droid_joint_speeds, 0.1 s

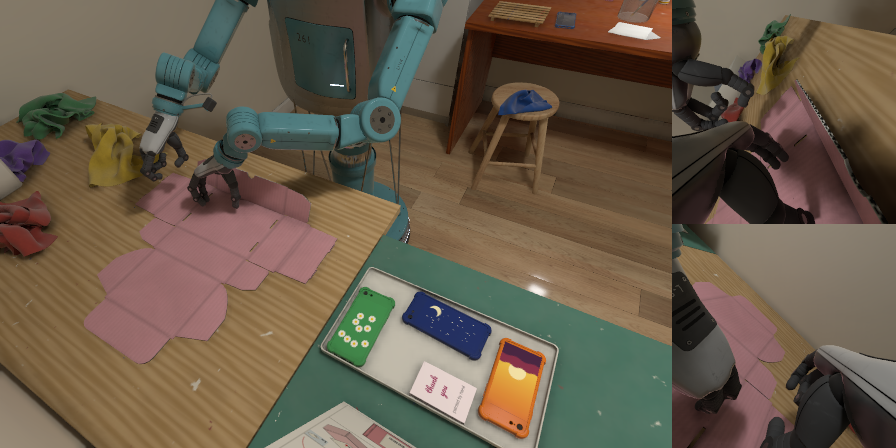R joints 48 19 -37 102 12 -88 39, 590 -144 95, 10 -1 -100, 100 -2 10, 24, tips 16 20 107, 16 74 108, 6 44 74. L joints 55 4 -47 75 44 -68 -33, 565 -36 32, 20 6 -98, -27 96 1, 65, tips 15 -7 124, 21 -87 125, 4 -87 125. Torso joints 271. Base. Camera 961 566 664, -54 -38 -75, -51 86 -6

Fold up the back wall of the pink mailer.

[0.63, -0.38, 0.04, -1.48, 0.36, 0.38, -0.51, 0.75, 0.000, 0.000, 0.000, 0.000, 0.000, 0.000, 0.000, 0.000, 0.000, 0.01, -0.01, 0.00, -0.03, 0.00, 0.01, -0.01, 0.32, 0.000, 0.000, 0.000, 0.000, 0.000, 0.000, 0.000, 0.000, 0.000, 0.000, 0.000, 0.000, 0.00]
